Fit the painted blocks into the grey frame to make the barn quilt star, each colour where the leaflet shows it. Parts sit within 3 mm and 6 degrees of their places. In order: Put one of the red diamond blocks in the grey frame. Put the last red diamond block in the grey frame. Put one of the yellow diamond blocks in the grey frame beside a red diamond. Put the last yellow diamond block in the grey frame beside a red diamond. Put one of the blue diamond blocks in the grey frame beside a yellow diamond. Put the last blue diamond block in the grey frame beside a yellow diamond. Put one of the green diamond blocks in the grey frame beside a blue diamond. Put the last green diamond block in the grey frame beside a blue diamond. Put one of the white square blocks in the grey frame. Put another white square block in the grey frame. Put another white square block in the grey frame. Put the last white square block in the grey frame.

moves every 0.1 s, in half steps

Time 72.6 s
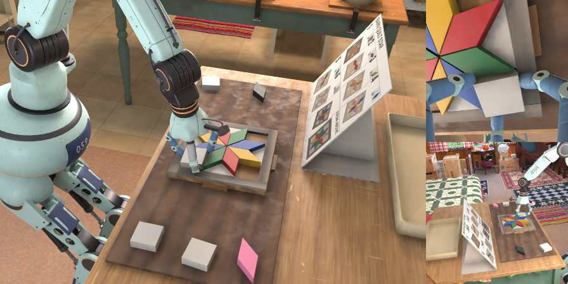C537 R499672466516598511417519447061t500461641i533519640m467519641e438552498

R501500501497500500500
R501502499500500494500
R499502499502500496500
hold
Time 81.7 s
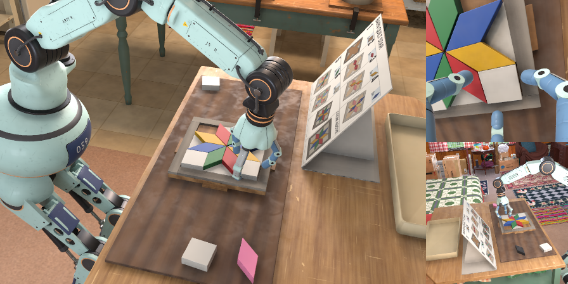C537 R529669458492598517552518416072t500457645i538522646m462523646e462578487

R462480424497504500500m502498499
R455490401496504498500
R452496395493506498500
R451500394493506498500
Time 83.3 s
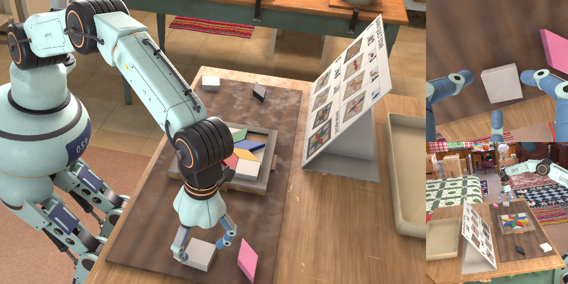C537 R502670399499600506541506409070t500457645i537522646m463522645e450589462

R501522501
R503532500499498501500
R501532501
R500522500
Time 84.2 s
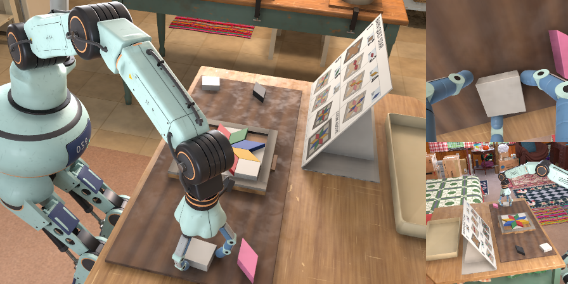C537 R503677399498600505542505409067t500458644i536521645m464521644e451591461

Ri496498494m504498494
Rt500503498i500499501m501500501
Rt500503501i497497501m504498501
hold
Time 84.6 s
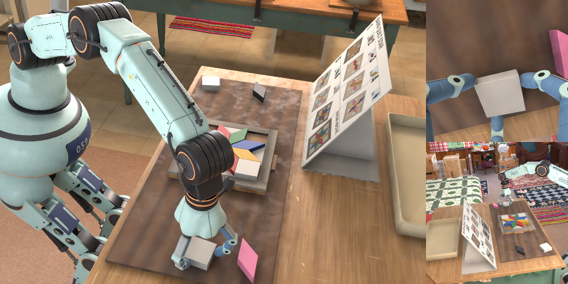C537 R503677399498600505542505409062t500461640i534520642m466520641e451591461

R500496500t500503500i495497499m504497499
R500476500
R504454507500496500500
R516446539500484500500
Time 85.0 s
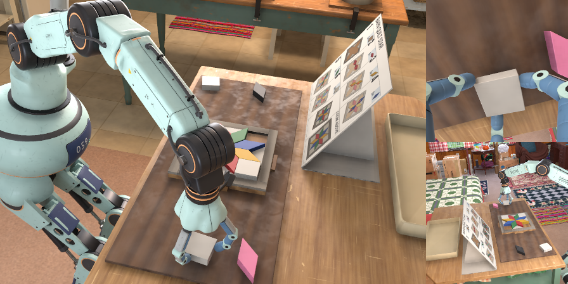C537 R503672400498600505543505410061t500461641i533520642m467519641e451589462

R528452574501470501500
R541468600501458504500
R546488614501450504500
R549498620503444503500
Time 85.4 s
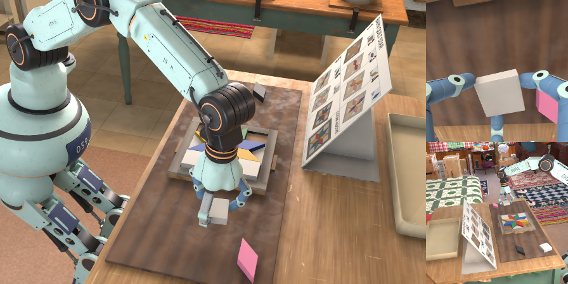C537 R511665420495600504568507427061t500461641i533520642m467519641e453578475

R549500620503438503500
R549500620503434503500
R549500620503430503500
R549500617501430504500
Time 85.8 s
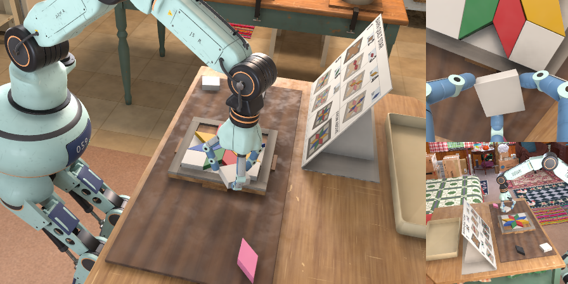C537 R521665447491600501594509468061t500461641i533520642m467519641e458572488

R549500620501430504500
R547500619503436503500
R547500619503438503500
R545502610503442503500
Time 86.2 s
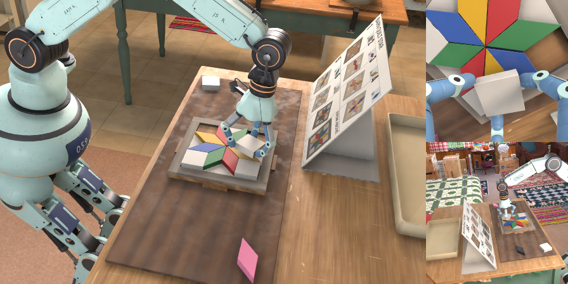C537 R532665473489599496597512519061t500461641i533520642m467519641e462571501

R541506600503448503500
R528512574503458503500
R517516546501468501500
R509512522500482500500
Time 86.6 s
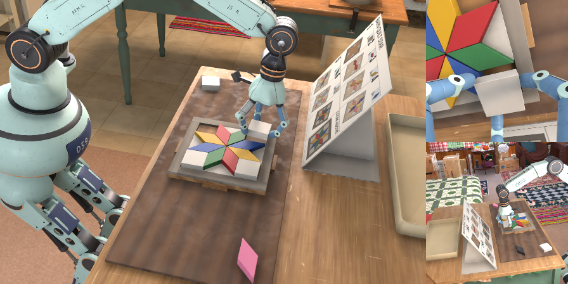C537 R538667490488599493585513550061t500461641i533520642m467519641e466573509

hold
hold
hold
R496510496503500497500
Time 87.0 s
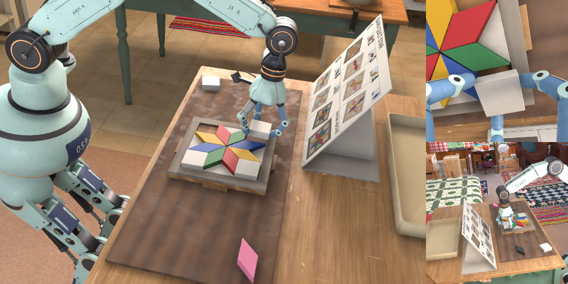C537 R538668491488599493584513552061t500461641i533520642m467519641e466573509

R493518493504500496500
R491514492
R493506495501500499500
R496504498498500504500
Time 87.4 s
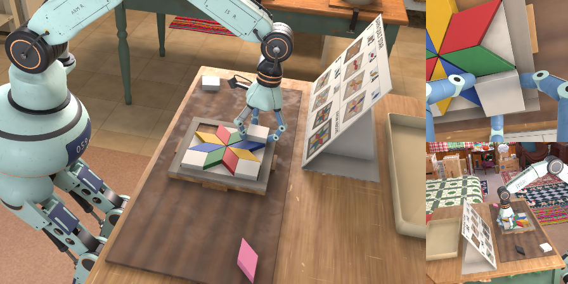C537 R537671490490599495584511553061t500461641i533520642m467519641e465573508

R500504500495500507500
R501506501494500508500
R501508501495500507500
R501504501498500504500
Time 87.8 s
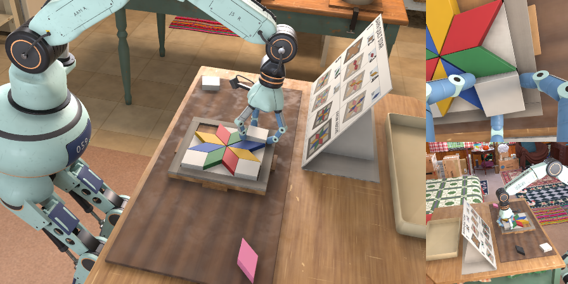C537 R537672490485599492584517552061t500461641i533520642m467519641e468576509

R500502500
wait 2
Rt500502499i497499499m502498499
Rt500501500i499499500m501499500
Rt500499501i501501501m499501501
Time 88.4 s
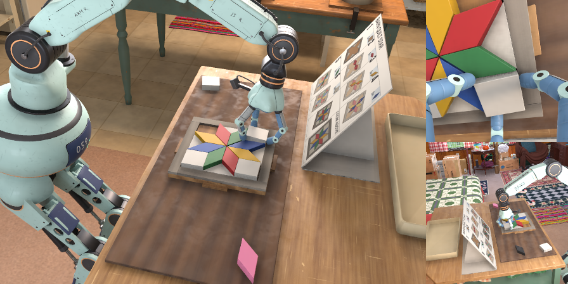C537 R537672490484598492583518552062t500460641i533520642m467519641e468576509

Rt500497504i503502504m497502504
R500500500
Ri502501503
Ri503501502
Ri503502502m497502502
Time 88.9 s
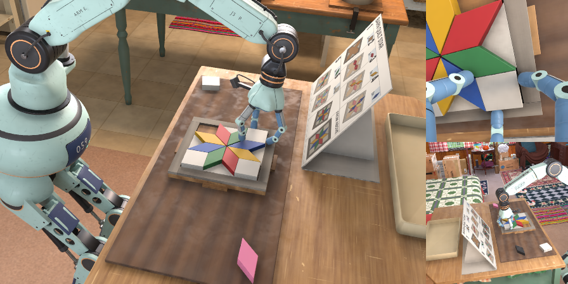C537 R537671490485598492583517552064t500457645i534520645m466520644e468576509

Ri504502502
R500502500m496502502
R499498501i505503502
R497484505m496502501
R493468517500498500500i504502501m497502501
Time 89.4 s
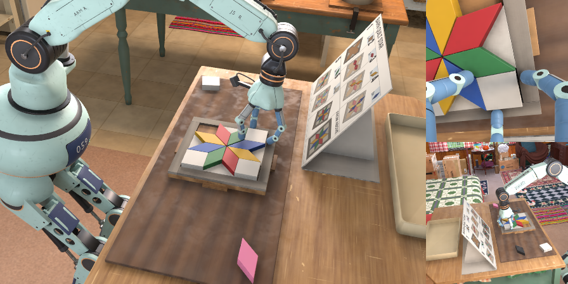C537 R536670490484598492583518552070t500457645i537522647m463521646e467575509

R480468547501496499500i500499499m499500500
R467478580501494499500i499499498m500500499
R459488598500492497500
R454496605503492497500
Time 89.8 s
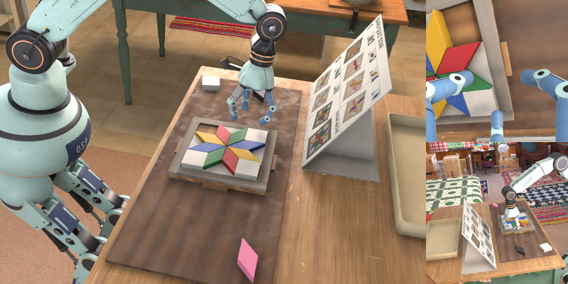C537 R530665505487599491581516556070t500457645i537522645m463522645e461566516

R453498609504492496500
R453500609504490496500
R453500609504490496500
R453500609504490496500
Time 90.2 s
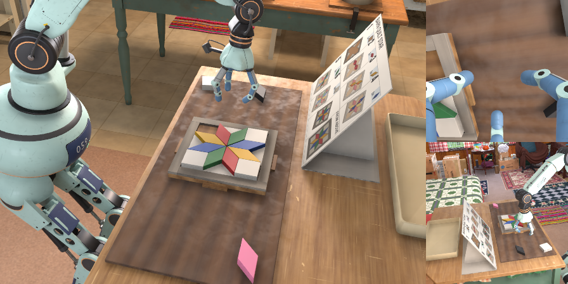C537 R520665529491599493578512562070t500457645i537522645m463522645e452557525

R453500609504490496500
R456500607504492496500
R459504598504492499500
R464512586504492499500
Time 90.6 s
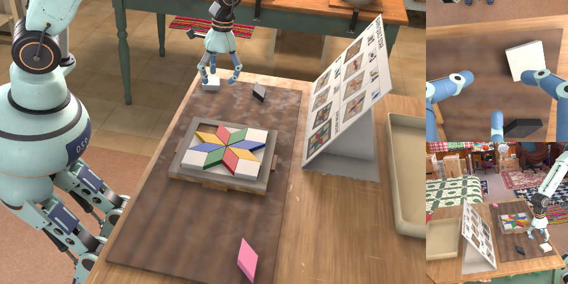C537 R510665553494600494573508568070t500457645i537522645m463522645e446554532

R475522560503494497500
R485526532503496497500
R495518512
R497506503503498500500
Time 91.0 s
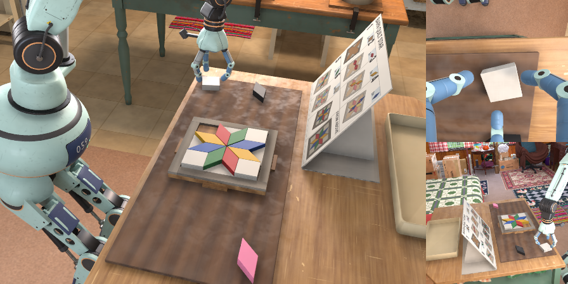C537 R506670562496600496571506570070t500457645i537522645m463522645e446554535

R500500500
hold
R500502500
R500510500
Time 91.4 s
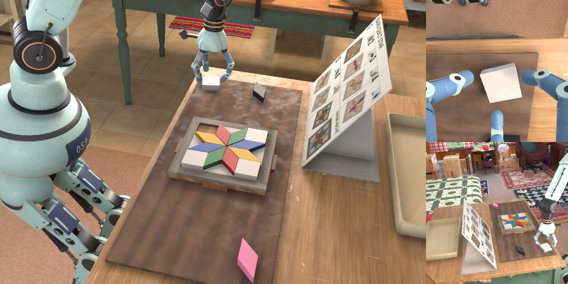C537 R506670562496600496571505571070t500457645i537522645m463522645e446554535

R497520500499500501500
R497530500
R500534500
R500522500
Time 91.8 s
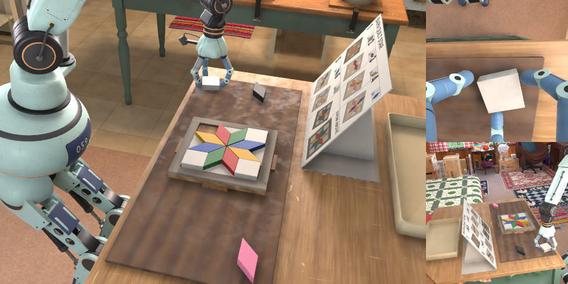C537 R506676562495600496571506570070t500457645i537522645m463522645e449556536

R500508500
hold
hold
Rt500503496i495497494m505497494
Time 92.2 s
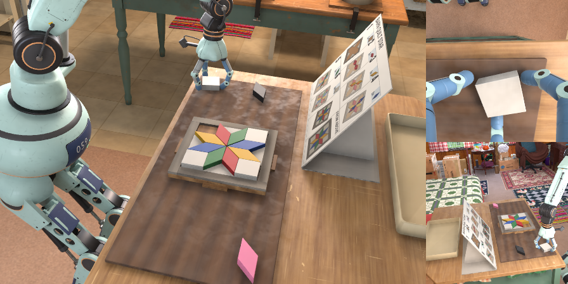C537 R506677562495600496571506570070t500457645i537522645m463522645e450557537

Rt500505494
Ri496497494m504497494
Rt500504498i499499500m501499500
R500496500t500503502i497498501m504498501
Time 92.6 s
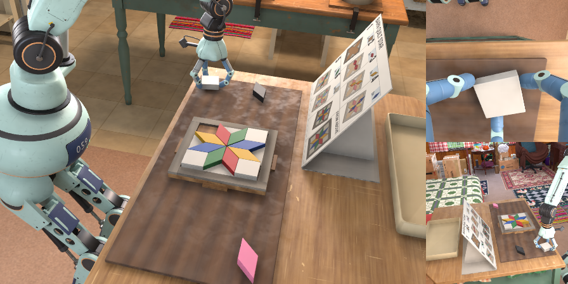C537 R506677562495600496571506570062t500461640i534520640m466520640e450557537

R500478500t500503502
R500458494500496500500t500502501i496498500
R499448466500482500500
R498450432499468501500
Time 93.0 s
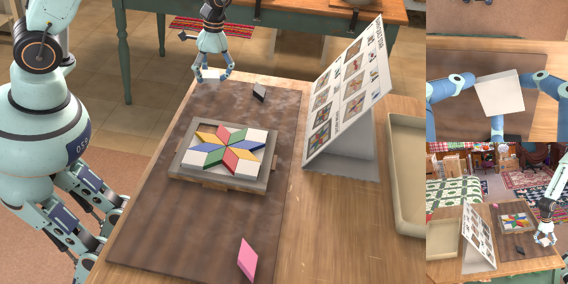C537 R506668557496600495564506577062t500460642i533520641m467520641e445553534

R497468404496454501500
R498488389496442501500
R499498382496434501500
R498500381494430500500
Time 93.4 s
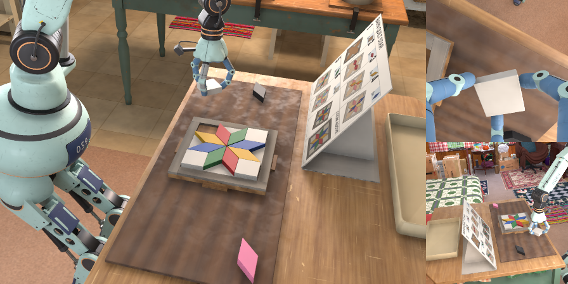C537 R505665532499600492523508597062t500460642i533520641m467520641e440549526

R495500378493426501500
R495500381493428501500
R498504389494432500500
R498506402494438500500
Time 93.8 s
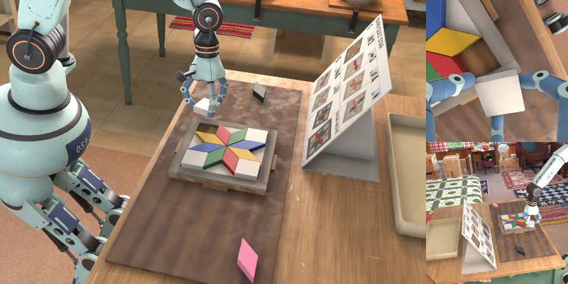C537 R505665507505599489471512595062t500460642i533520641m467520641e436547518

R500512428494448500500
R498518456494460500500
R498514480497478500500
hold
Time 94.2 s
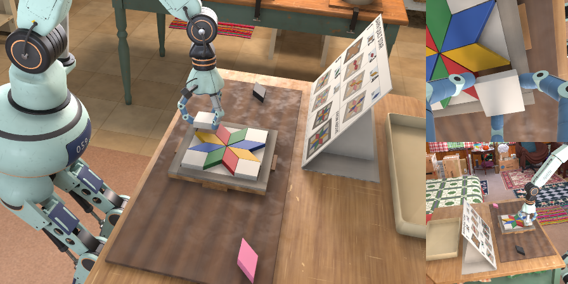C537 R505668499507599488449514585062t500460642i533520641m467520641e436548515

hold
R501500501499500499500
hold
hold
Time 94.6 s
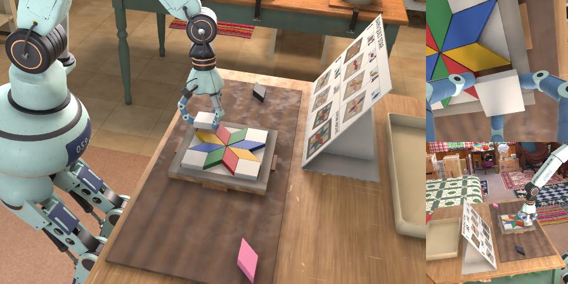C537 R505668499508599488449515585062t500460642i533520641m467520641e436548515

R502508496
R503516492501500499500
R505512490
R503506492
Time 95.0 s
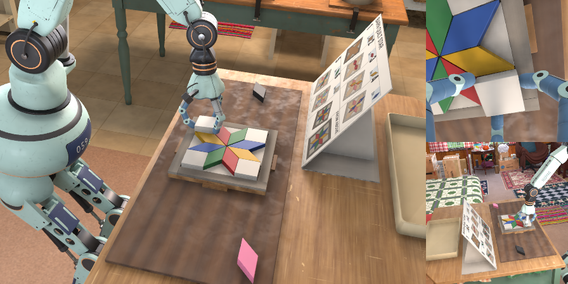C537 R506670497509599489449514585062t500460642i533520641m467520641e438549515

R502504496496500498500
R500506500492500494500
R500508503492500494500
R500508503493500495500
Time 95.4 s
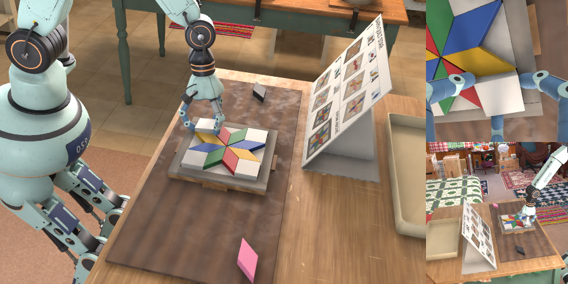C537 R506671497512598484449519584062t500460642i533520641m467520641e438549515

R500504500495500497500
hold
hold
Ri498498499m502498499
Rt500501500i499499500m501499500
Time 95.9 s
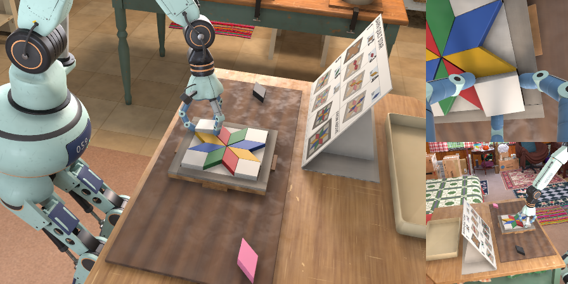C537 R506672497513598482450522583062t500460642i533520641m467520641e438549516

Rt500499501i501501501m499501501
Rt500497504i503502504m497502504
Rt500495505i505503505m496503505
Rt500487504i514508506m487508505
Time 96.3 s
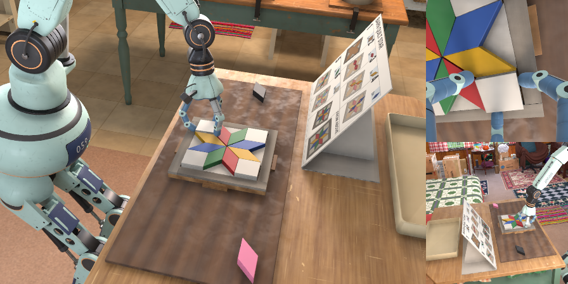C537 R506671497513598482449522583065t500457646i533520643m466520644e438548516

Rt500490501i517509504m484509503
Ri519511503m482510502
Ri519511501m484509501
Ri519511500m487508500
